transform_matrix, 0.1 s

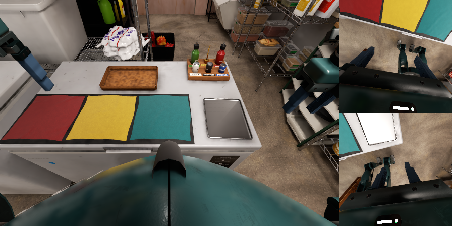R 333 -322 1111, 1 1 -100, 0 -100 -1, 50. L 333 311 1184, 0 -1 -100, 1 -100 1, 110. Base. Head 0 52. Camera 104 0 1383, 61 0 -79, 0 -100 0
right matrix: 1.000 -0.003 0.007 0.333 -0.003 -1.000 0.006 -0.322 0.007 -0.006 -1.000 1.111; gripper: 0.050
left matrix: 1.000 0.009 0.004 0.333 0.009 -1.000 -0.007 0.311 0.004 0.007 -1.000 1.184; gripper: 0.110
base: 0.000 0.000 0.000
head: -0.002 0.909

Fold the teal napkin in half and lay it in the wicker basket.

right matrix: 1.000 -0.002 0.007 0.333 -0.003 -1.000 0.007 -0.322 0.007 -0.007 -1.000 1.111
left matrix: 1.000 0.009 0.003 0.333 0.009 -1.000 -0.006 0.311 0.003 0.006 -1.000 1.184
base: 0.005 0.021 0.001
